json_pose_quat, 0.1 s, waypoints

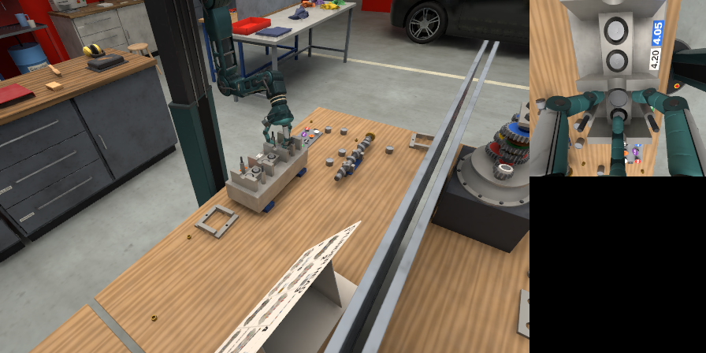R 365 -188 153, 0 -9 -100, -63 77 -7, 48, tips 0 -32 152, 28 16 151, -28 16 152. Base. Camera 627 -1115 799, -26 72 -65, 95 30 -6
{"arm": {"position": [0.365, -0.188, 0.153], "rotation": [0.013, 0.334, -0.942, 0.042], "gripper": 0.048, "thumb": [0.000, -0.032, 0.152], "index": [0.028, 0.016, 0.151], "middle": [-0.028, 0.016, 0.152]}, "base": [0.000, 0.000, 0.000]}

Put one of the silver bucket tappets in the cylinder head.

{"arm": {"position": [0.364, -0.188, 0.157], "rotation": [0.016, 0.334, -0.942, 0.040], "gripper": 0.047, "thumb": [0.000, -0.031, 0.152], "index": [0.027, 0.016, 0.151], "middle": [-0.024, 0.014, 0.151]}, "base": [0.000, 0.000, -0.001]}
